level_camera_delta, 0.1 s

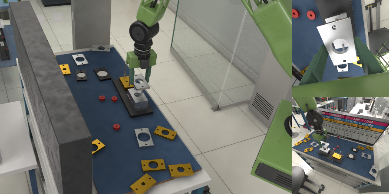R 49 823 1152, 0 100 0, 93 0 36, 57. Base. Camera 973, 6 62 79, 100 -9 0

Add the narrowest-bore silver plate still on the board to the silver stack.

R500511500500500500490 B500500500
